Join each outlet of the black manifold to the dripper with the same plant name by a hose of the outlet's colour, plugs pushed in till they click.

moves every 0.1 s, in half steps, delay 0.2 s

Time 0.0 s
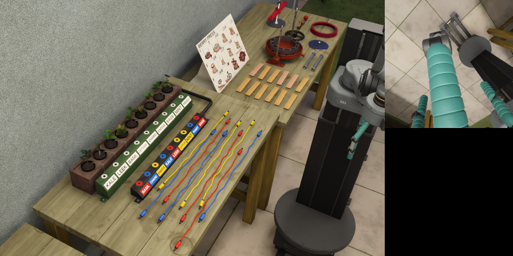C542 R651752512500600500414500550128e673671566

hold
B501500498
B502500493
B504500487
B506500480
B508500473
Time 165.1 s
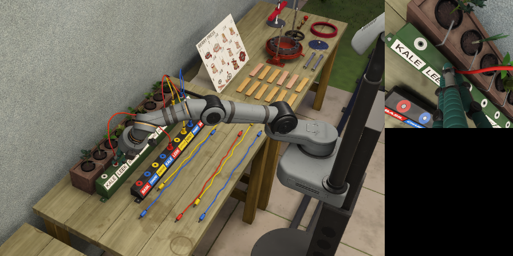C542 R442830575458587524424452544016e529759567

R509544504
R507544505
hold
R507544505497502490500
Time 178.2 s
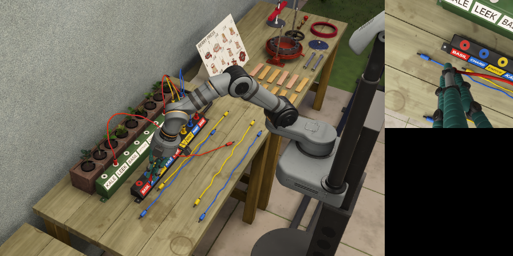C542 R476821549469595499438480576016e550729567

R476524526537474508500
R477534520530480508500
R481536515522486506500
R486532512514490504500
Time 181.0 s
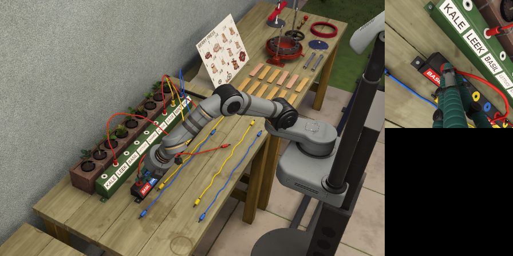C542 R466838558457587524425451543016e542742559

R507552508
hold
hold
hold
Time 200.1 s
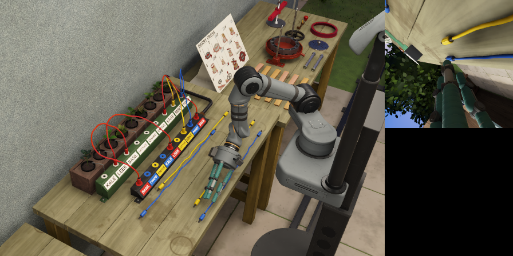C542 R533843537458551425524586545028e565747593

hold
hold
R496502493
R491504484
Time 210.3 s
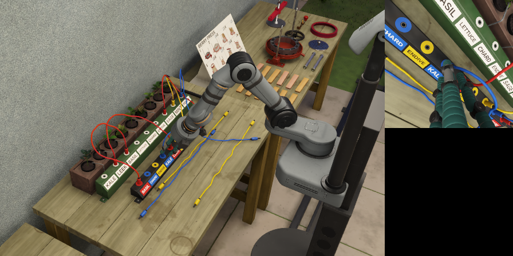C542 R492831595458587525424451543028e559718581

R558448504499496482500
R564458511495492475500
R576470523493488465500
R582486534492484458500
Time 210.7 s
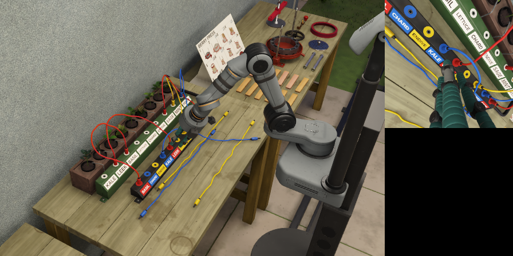C542 R504818595466591523418460540028e573710582

R580504539491482452500
R579516544489482449500
R576524548491482448500
R577528553491480448500
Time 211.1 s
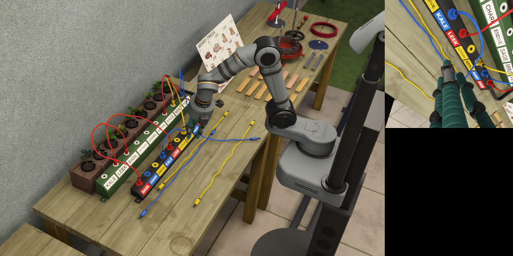C542 R522816602495599515405490531028e573711591

R577530553491480448500
R576530551492480449500
R575530549493480448500
R574532548494482453500
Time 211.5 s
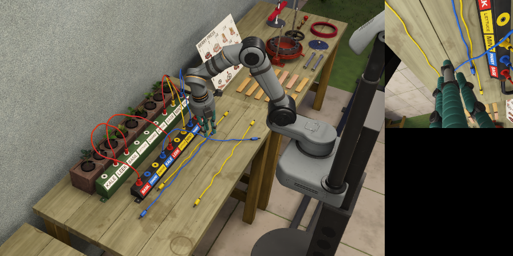C542 R539822614531595509406530516028e561719600

R573534546494484457500
R571536542494486462500
R570538538495486468500
R567538533496488472500
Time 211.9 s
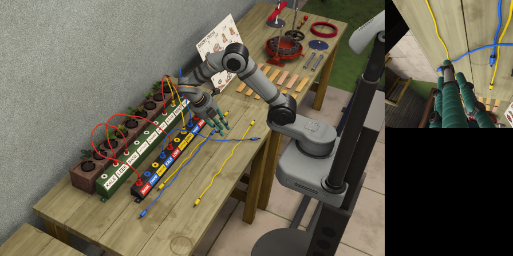C542 R555829624561579509421561501028e549731607

R564538530498490476500
R556536525498492480500
R546530520498494485500
R535522517498496489500
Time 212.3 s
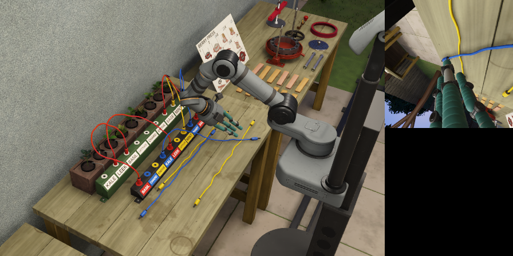C542 R570838631575565512436576493028e543741612

R523514512499496494500
R513508506
hold
R500500500500500500500
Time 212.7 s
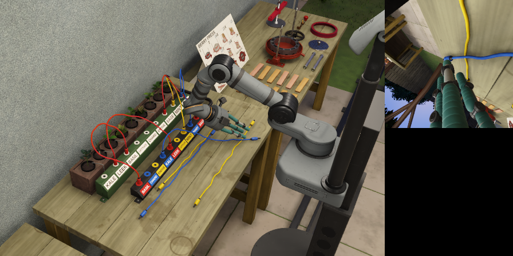C542 R577842634579559514442581490028e542746615

hold
hold
R507504500
R516510500
R526516501500498500500
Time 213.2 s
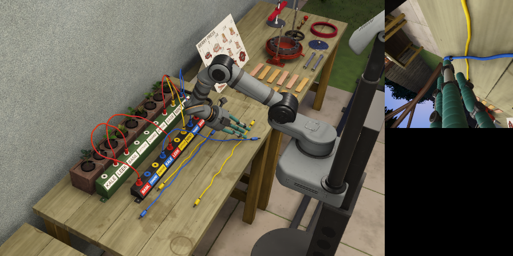C542 R577842634579559514442581490028e542746615

R534518503
R534520503501498497500
R527522503
R520520502
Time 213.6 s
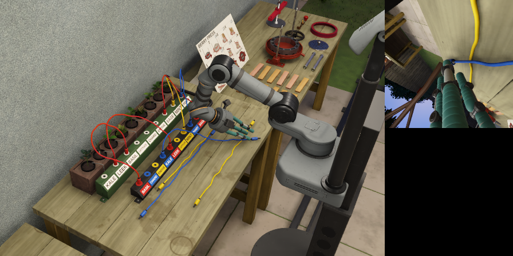C542 R584846634580559515442581489028e542748617

R513518502
R508514502
R503508501499500503478
R504510502
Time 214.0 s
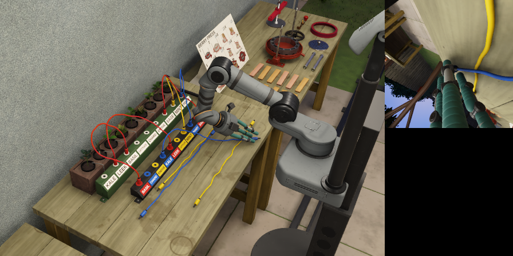C542 R587850635580558515443582489028e541750618

R504512502500500500500
hold
hold
hold
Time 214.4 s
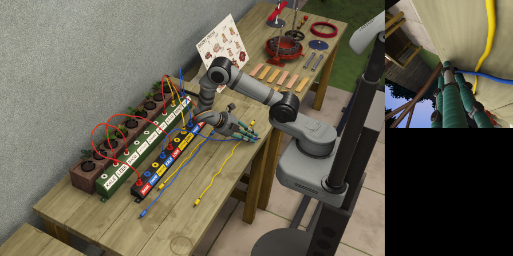C542 R587851634580558515443582489018e541751618

hold
hold
hold
hold
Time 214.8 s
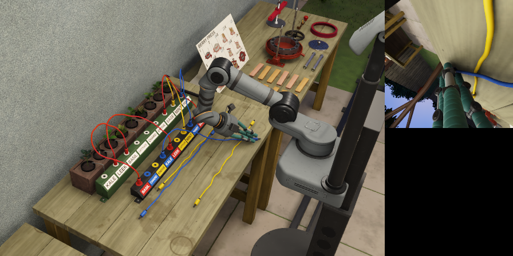C542 R587851634580558515443582489017e541751618

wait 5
R505498504
R503490505499500503500
R495476499500500504500
R482464492501500506500
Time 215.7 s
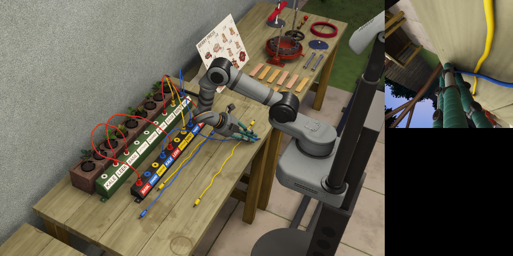C542 R588850635580558515443581489016e542749618

R467454482501502509500
R451450475498502513500
R434450469498502517500
R420450461500504521500
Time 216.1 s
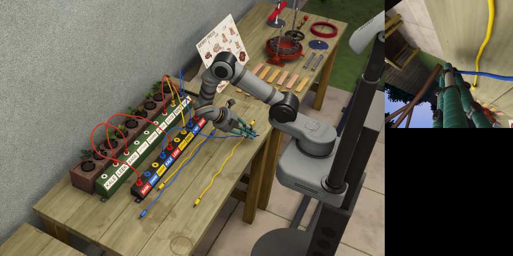C542 R582842632576564515437577490016e547738614

R410452457499504522500
R405454456498504524500
R404454454499504526500
R406454453499504526500
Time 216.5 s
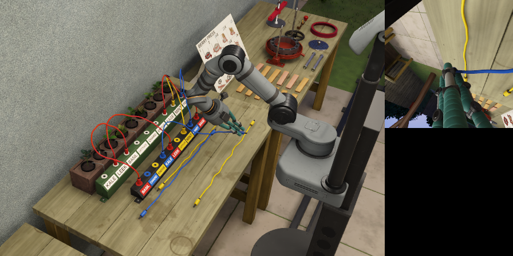C542 R564831624564575513425566491016e552727604

R406456453498504524500
R404456454498504524500
R404456454499504526500
R407456455499504526500
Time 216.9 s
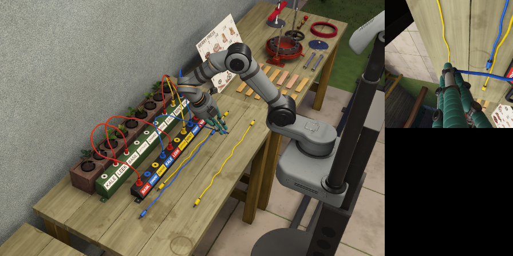C542 R544821614549586511414550493016e555722597

R408456454499502526500
R407458455499502526500
R407458455499504526500
R407460455499504526500
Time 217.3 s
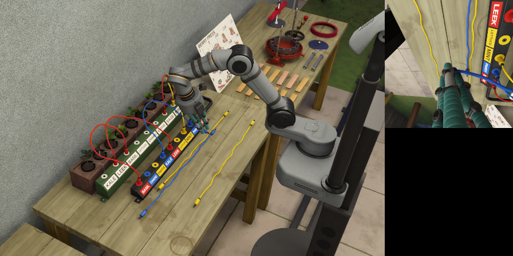C542 R523811604532594509406532494016e554721591

R408466454500504528500
R407472452500504528500
R406478450498502529500
R406486450499502531500
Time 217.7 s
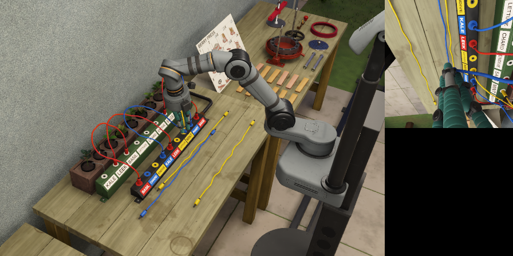C542 R503802594513599509401513497016e551723585

R406492450498504533500
R407496447498504533500
R407498447498504533500
R405500448498504533500
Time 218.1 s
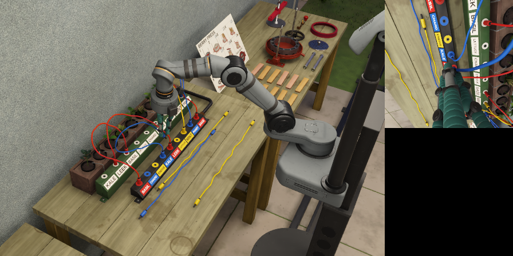C542 R482799583491599508400491500016e547726578

R405500448498504533500
R404500447498504533500
R407502447500502532500
R410504448499502531500
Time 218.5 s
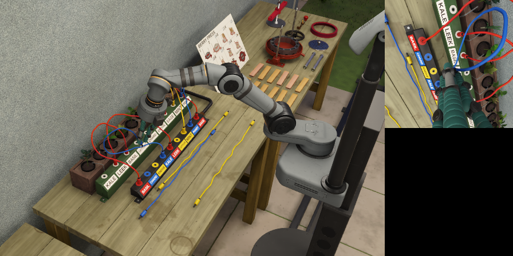C542 R462799572469595508405468503016e543731571

R417514453498504529500
R428524463499502526500
R441538474499500519500
R454550485499500514500
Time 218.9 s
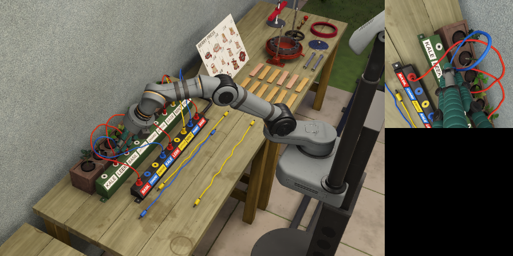C542 R443801561450586509414450506016e538738565

R469564495
R483572503
R491564505501500502500
R494552506
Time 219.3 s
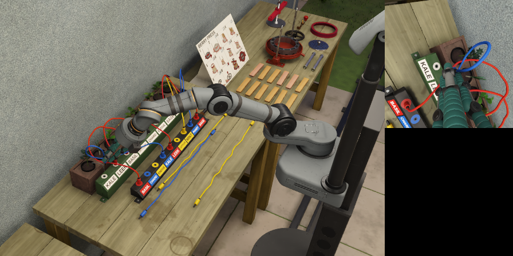C542 R434813558443582509418443506016e533746563

R496538505
R498524504
R500512500
hold
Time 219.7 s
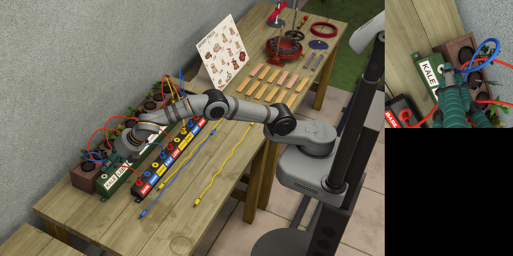C542 R433823559443581509419442506016e532750564

hold
hold
hold
hold
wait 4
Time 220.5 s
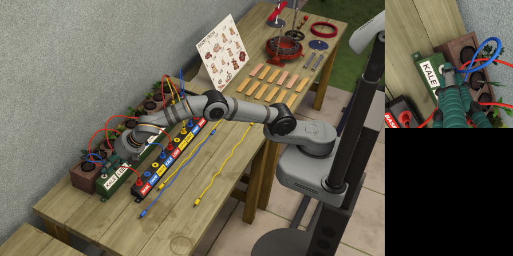C542 R433824559443581509419442506016e532750564

R496506505498500501500
R495514507
R495516507497500499500
R499512503
R500510500
R500510500
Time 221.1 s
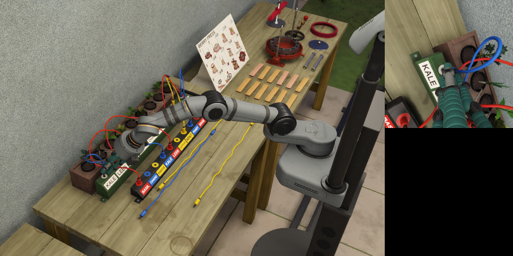C542 R432826560443581508419442507016e531752565

R500510500
R500510500
hold
hold
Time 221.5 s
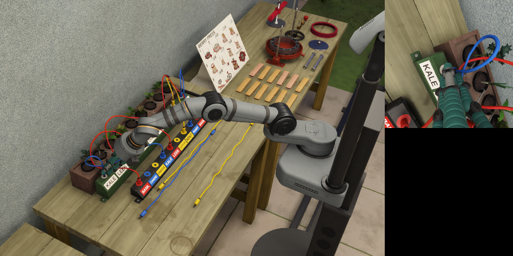C542 R432828560442581508419442507016e531752565

hold
R501526502500500496500
R504544502499502491500
R506558503500502488500
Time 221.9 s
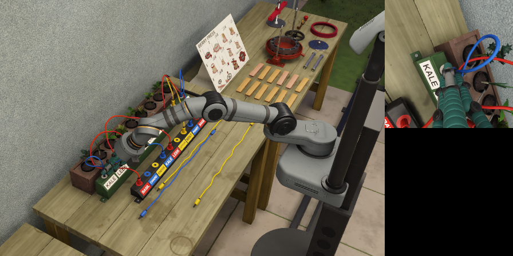C542 R432828560442581508419442507016e530753565

R509564504500502488500
R509566504499502487500
hold
hold
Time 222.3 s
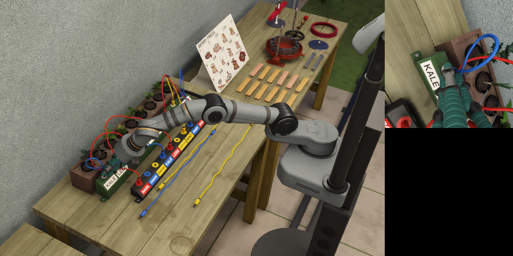C542 R432831560443581508419442507016e529756564

hold
hold
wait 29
R504530502499500494500
R500508500500500500500
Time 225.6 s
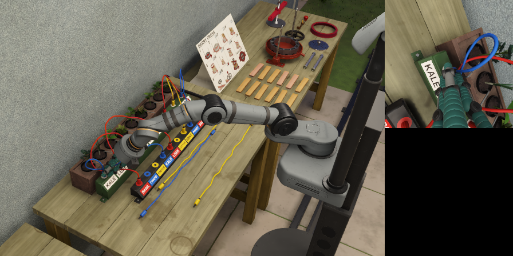C542 R432831560443582508419442507016e529756564

R500500500500500500500
R498496501500500500511
R500496500
hold
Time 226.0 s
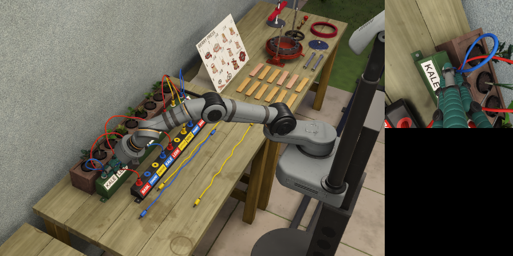C542 R432831560442581508419442507016e530753565

hold
hold
hold
hold
hold
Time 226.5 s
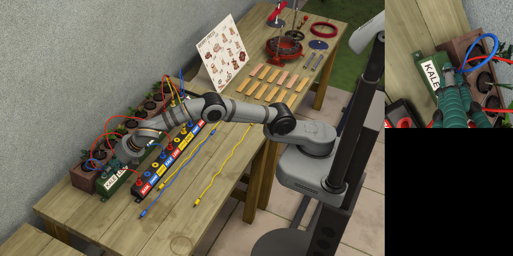C542 R432830560442581508419442507022e530753565

hold
R504496500
R509488499
R515474498
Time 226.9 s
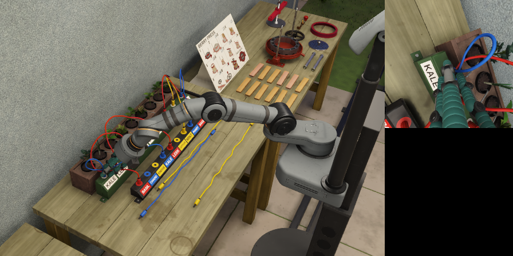C542 R432830560442581508419442507028e531752565

R523464496499502498500
R537450488499504494500
R552444479496508489500
R567446468494514482500
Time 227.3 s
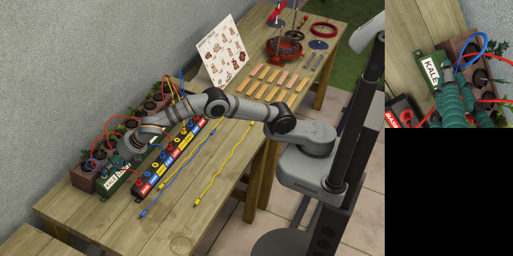C542 R437823559443582508419442508028e535744565

R578452459492520474500
R586464453489526469500
R589480453486530464500
R585496463484532461500
